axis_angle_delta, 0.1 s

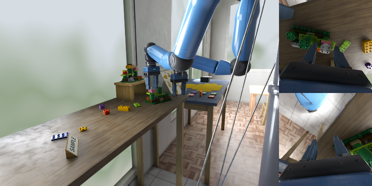R 391 -160 962, 1 0 -100, 56 83 0, 50. L 508 -38 1015, 0 0 -100, 25 97 0, 50. Base. Camera -88 787 1198, 63 -75 -21, -77 -64 -4

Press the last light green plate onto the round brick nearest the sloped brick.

right position: 0.0 0.1 0.1
left position: 0.0 0.0 0.2
base: 0.0 0.0 0.0
